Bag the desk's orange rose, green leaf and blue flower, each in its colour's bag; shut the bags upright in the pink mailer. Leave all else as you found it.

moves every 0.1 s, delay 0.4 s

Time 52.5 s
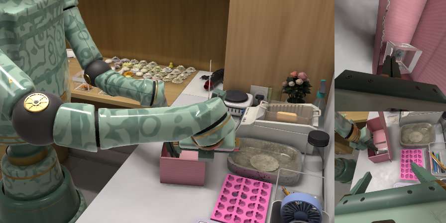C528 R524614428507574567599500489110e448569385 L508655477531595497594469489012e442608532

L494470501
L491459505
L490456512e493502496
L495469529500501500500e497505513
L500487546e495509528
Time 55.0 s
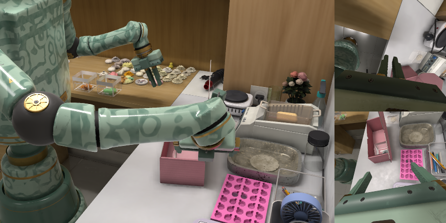C528 R524614428507574567599500489110e448569385 L489638576535593491590464478013e403606595

L459504530501502500500e459486491
L459504528500502499500e461486488
L458504527e466490482
L458503528500501500500e470491480
L458503528500502500500e474489483
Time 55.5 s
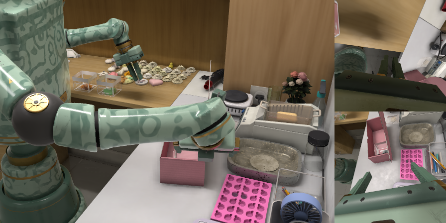C528 R524614428507574567599500489110e448569385 L468640595536592489589462474013e379598596

L459504527500502499500
L459504527500502499500
L459503527500502500500
L459503528500502500500e486490492
L461503526
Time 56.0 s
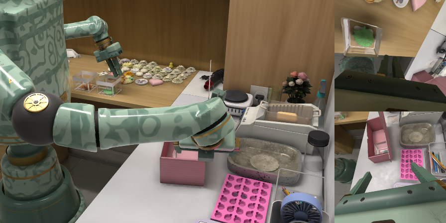C528 R524614428507574567599500489110e448569385 L446641610537592487587460471013e360591587

L476502515500501499500
L492501505
hold
hold
hold
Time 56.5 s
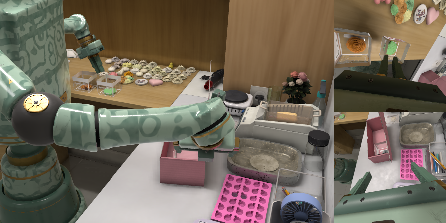C528 R524614428507574567599500489110e448569385 L424643624538591486586459469013e351585582

hold
L500500499
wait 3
L503511499500500501509
L506522498500499501500
L507526498
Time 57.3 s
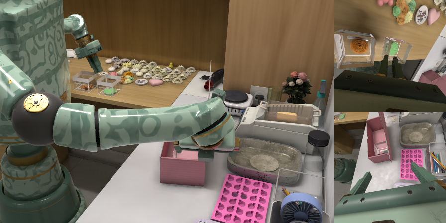C528 R524614428507574567599500489110e448569385 L424643624538591486585459468013e351585582

L506523498
L503514498
hold
L500500500
hold
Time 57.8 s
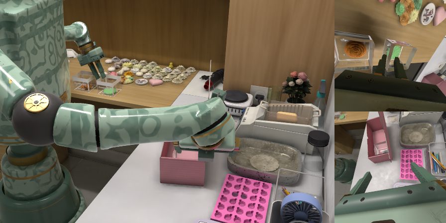C528 R524614428507574567599500489110e448569385 L426652624538591486586460469022e354589581

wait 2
L500500500500500499478
hold
L499499500500500500500
hold
L504492498
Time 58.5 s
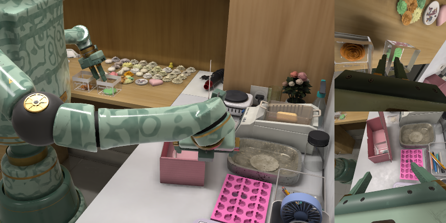C528 R524614428507574567599500489110e448569385 L427655623538591486586460469022e355591580

L513480493499499498500e499497502
L524475488499498497500e501499504
L535478484500498498500e507502509
L542485481500498500500e514506513
L546490479500498500500e521510515
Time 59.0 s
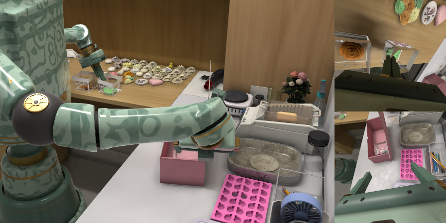C528 R524614428507574567599500489110e448569385 L428652623539591486586459469002e355591581

L547492477500498500500e525512516
L547491476500497500500e529512517
L547490476e532512517
L546488476499498500500e535511516
L545487475499497500500e537509516
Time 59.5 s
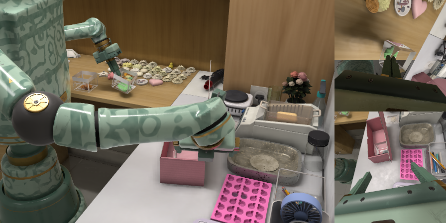C528 R524614428507574567599500489110e448569385 L449643613541591488586458473002e361593586

L544486473500497499500e539508515
L543485472500498499500e541508513
L542484471499498499500e544506510
L540484468499497499500e545505506
L536484465500497499500e545505502
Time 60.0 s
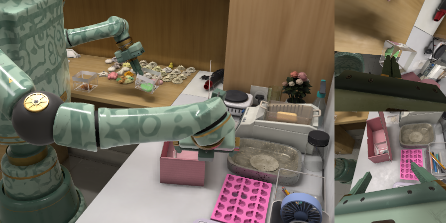C528 R524614428507574567599500489110e448569385 L474638600541591489588458477002e379599595

L532485461500497499500e544506497
L528485457499498499500e542506492
L524485454499498499500e541507486
L521486452499497499500e539508480
L517487451499497499500e537508475
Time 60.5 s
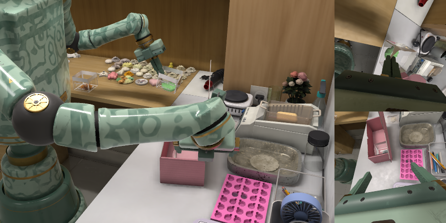C528 R524614428507574567599500489110e448569385 L496630582542590492588457481002e403602600

L514488450499498499500e534508471
L511490449499498499500e531508467
L507493448e526508463
L504495447500499500500e521508461
L501497446e517507459
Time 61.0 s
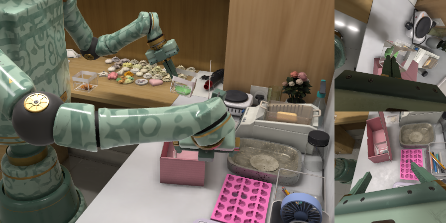C528 R525614428507574567599500489110e448569385 L508623557544590493589456486002e425606591

L499498447500499499500
L499498447
L499499448
L498501449499499500500
L497505455
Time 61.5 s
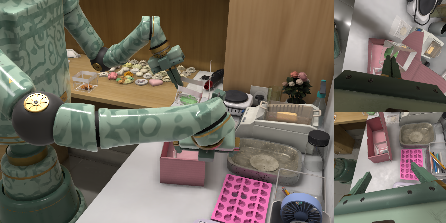C528 R524614428507574567599500489110e448569385 L511620528544589495589455488002e439610571

L497512466
L498513479
L498507491
hold
hold
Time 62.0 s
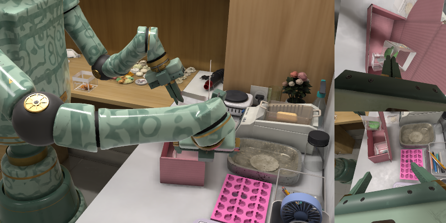C528 R524614428507574567599500489110e448569385 L511622502545589495589455490002e444610551

hold
hold
hold
L499499501
hold
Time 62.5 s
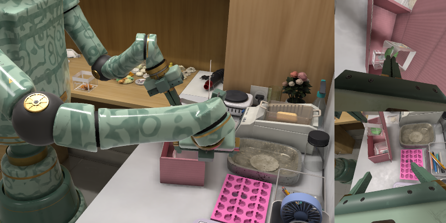C528 R524614428507574567599500489110e448569385 L510625498545589495589455490002e445610549

hold
hold
L500514500500500501500
L500528500500500503500
L499532500501500505500
L499532500501500506500
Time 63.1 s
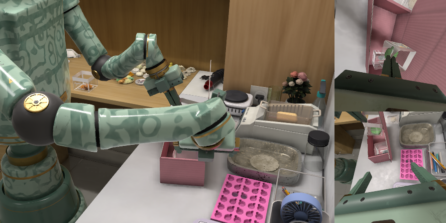C528 R524614428507574567599500489110e448569385 L510625498545589495589455490002e444610549

L499531500500500506500
L499530500500500506500
L499526500500500505500
L499522500500500503500
L499519500500500502500
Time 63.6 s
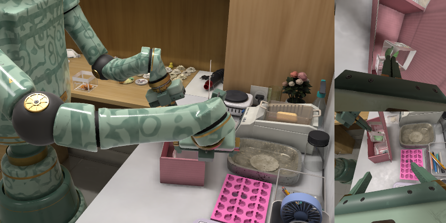C528 R524614428507574567599500489110e448569385 L510638498539592496592461489002e444610552

L499516500
L500509501
hold
hold
L499499500
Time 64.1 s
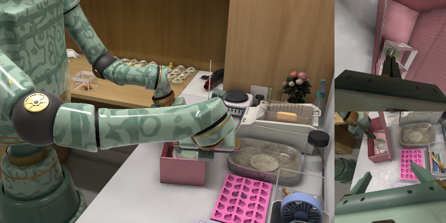C528 R524614428507574567599500489110e448569385 L510652498531595496594469489002e445610553

hold
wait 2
L500499500500500500511
hold
hold
L499500500
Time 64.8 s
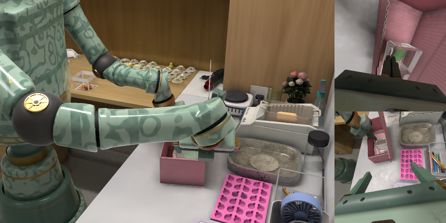C528 R524614428507574567599500489110e448569385 L510655498531595496594469489002e444610553

L498492500
L495478501
L493464503
L491455507
L492461519
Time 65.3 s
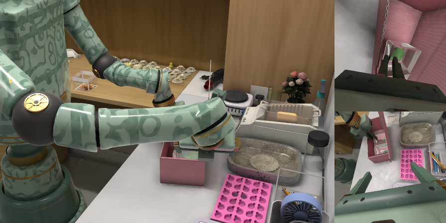C528 R524614428507574567599500489110e448569385 L510654498531595496594469489013e445610553

L496479538501501500500
L500493552501502500500
L502498556500502500500
L502499555
L500500555500501499500
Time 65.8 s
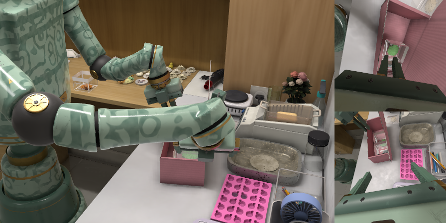C528 R524614428507574567599500489110e448569385 L506636504531595496594468489013e442611552

L498501555500502499500
L494501554500502499500e479491543
L489502553500503499500e473490540
L483504551500503499500e467487540
L478505550500503499500e462484538
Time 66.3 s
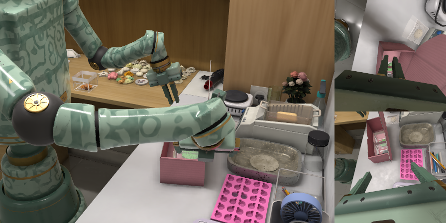C528 R524614428507574567599500489110e448569385 L507635534532594495593467486013e436610575

L474505548500503499500e457482534
L472505546500503499500e455480529
L469505544500503499500e453480523
L467505542500503499500e451482516
L464504539500502499500e450483508
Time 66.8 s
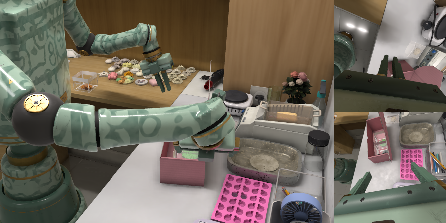C528 R524614428507574567599500489110e448569385 L498637562534594492592465481013e420603597

L462504535500502499500e450484501
L460504532e450485495
L458504529500501500500e452486490
L457503527501501500500e453486486
L456503526501502500500e456485483
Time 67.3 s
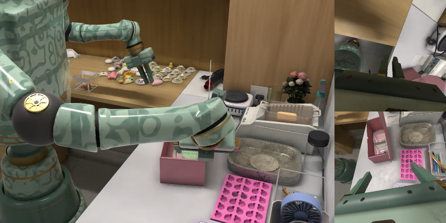C528 R524614428507574567599500489110e448569385 L480639584536593489590463476013e393593608

L456503525e460483482
L457503525500501500500e464489476
L457502525500501499500e469503463
L457502524500501499500e475507461
L457503524500502500500e481507465
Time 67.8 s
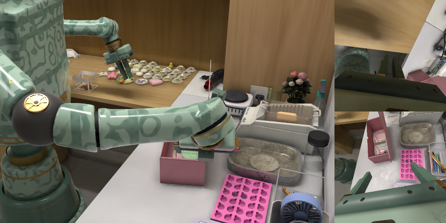C528 R524614428507574567599500489110e448569385 L457640600536592488588462473013e367585602

L456504524500502500500e486503472
L457503524e490504475
L457503524500501500500e492501482
L457503525500502500500e495501487
L457503525e498503490
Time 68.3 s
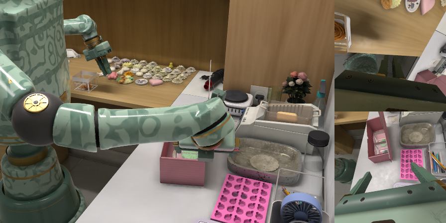C528 R524614428507574567599500489110e448569385 L434641613537592487587461471013e352584585

L457503524500501500500e497499495
L456503525500501500500e500500500
L456502525500502500500e503503502
L467502519e503502503
L485501509
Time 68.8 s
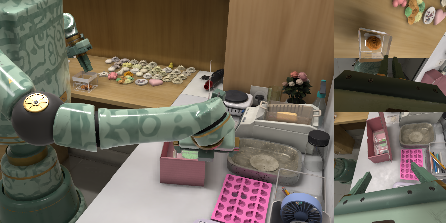C528 R524614428507574567599500489110e448569385 L410643626538592486586460469013e348585575

hold
hold
L501500500500500500500
hold
L500500500
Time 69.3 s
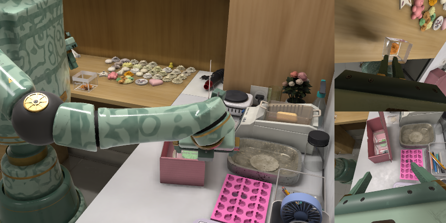C528 R524614428507574567599500489110e448569385 L394643635538591485585459467013e348585575

L502506499500499500509
L505516499
L507524499500499500500
L507525498
L505519498
L502509499
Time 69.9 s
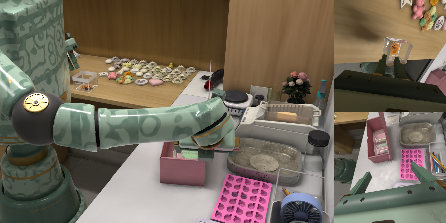C528 R524614428507574567599500489110e448569385 L395645635538591485585459468022e348586575

hold
hold
L500499500500500500478
hold
hold
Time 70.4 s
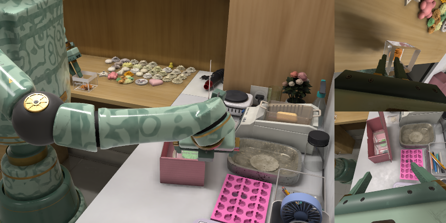C528 R524614428507574567599500489110e448569385 L397655635538591486586459468022e353592575

hold
L501498499
L509486496500499499500
L518475491499498498500
L530476486499498498500e497498497
L540484482499499498500
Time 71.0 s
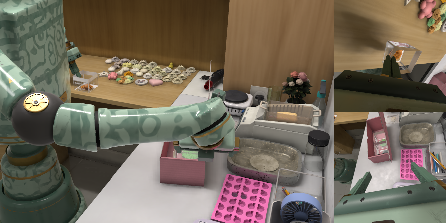C528 R524614428507574567599500489110e448569385 L397655635538591486586459468002e353591575

L547491481499499499500
L548494480
L549496479500499500500e514513504
L549496479500498500500
L549496479
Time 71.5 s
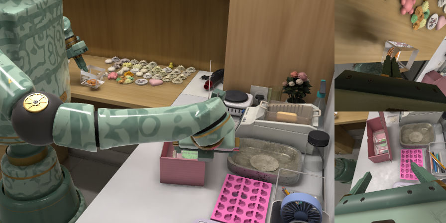C528 R524614428507574567599500489110e448569385 L410645629541590486585457471002e352590573

L549496480500499500500e522514511
L549495480
L548494478500499500500
L547493477500498500500e529513512
L547491477500498499500e532514511
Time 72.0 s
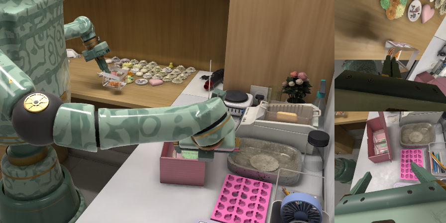C528 R524614428507574567599500489110e448569385 L436643618540591487586457473002e359596578

L546489476500498499500e534511512
L545488474500498499500e536509512
L544486473500498499500e539508511
L543485473500497499500e541507510
L542484471e542506507
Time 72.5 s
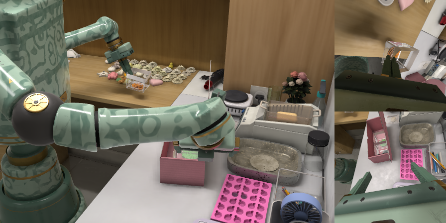C528 R524614428507574567599500489110e448569385 L463640606541591488587458475002e375603585

L540484467499498499500e543505503
L536485463499497499500e541505499
L531485460499497499500e540505494
L527485456499497499500e538505488
L523485454500497499500e536505483
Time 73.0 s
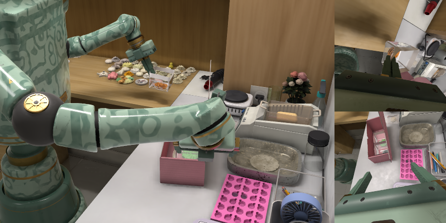C528 R524614428507574567599500489110e448569385 L487633591542590491588457479002e396608591

L519486452500497499500e534505478
L516488452499498499500e531506474
L513491454499498499500e526505472
L510494457e521504472
L507497460499499499500e516504473
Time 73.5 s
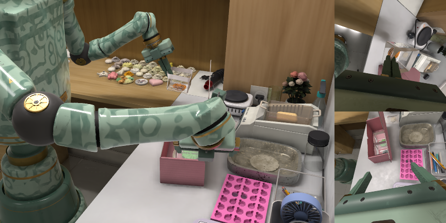C528 R525614428507574567599500489110e448569385 L504626569543590493588456484002e418610586

L505500464499498500500e512503475
L503502466e508502478
L502503468e506502480
L501503470500500499500e505502481
L501504470500499499500
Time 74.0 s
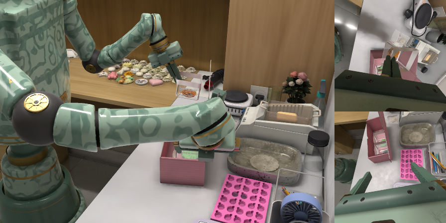C528 R524614428507574567599500489110e448569385 L511622545545589494588455487002e431613572

L501504469
L501503471
L500502482
hold
hold
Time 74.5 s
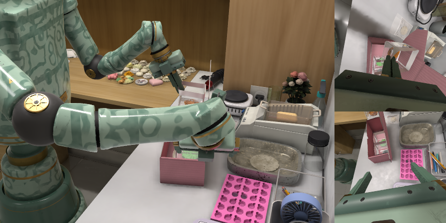C528 R524614428507574567599500489110e448569385 L513624527545589495589455489002e435614560

hold
hold
hold
hold
L499513500500499502500
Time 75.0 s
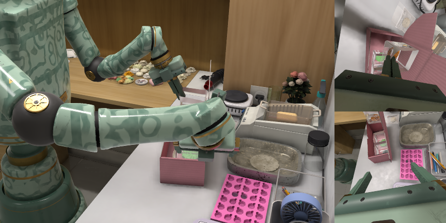C528 R524614428507574567599500489110e448569385 L513625519545589495588455489002e437614556

L499527499500499504500
L499533499500500505500
L499533499501500505500
L499532499501500506500
L499530500500500506500
